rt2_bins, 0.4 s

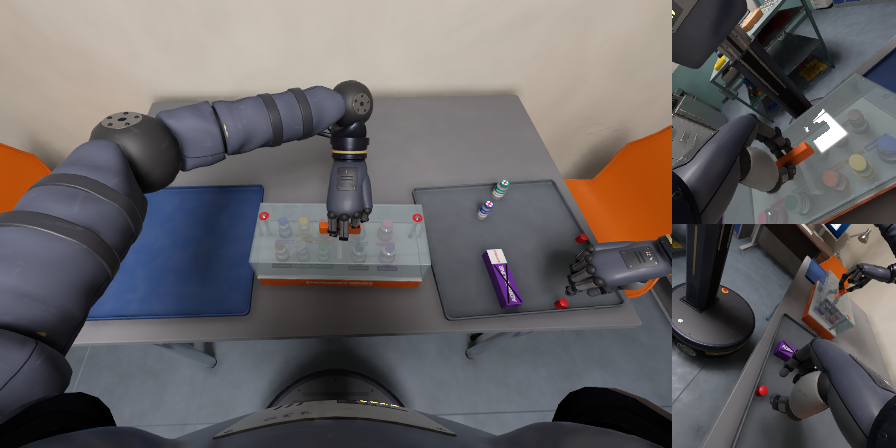R 321 -468 812, 0 0 -100, 3 100 0, 14, tips 15 26 125, 16 67 125, 6 43 74, -10 40 66, -22 39 59. L 436 -12 864, -6 -3 -100, 100 -7 -6, 9, tips 15 -34 124, 24 -58 125, 6 -57 125, -10 -43 56, -22 -42 51. Base. Head -1 58. Camera 120 -1 1376, 53 0 -85, -1 -100 0

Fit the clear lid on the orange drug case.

0 128 128 128 128 128 128 218 128 128 128 128 128 128 128 128 128 128 128 128 128 128 128 128 128 119 128 128 128 255 128 128 128 128 128 128 128 128 128 128 128 128 128 128 128 128 128 128 128 128
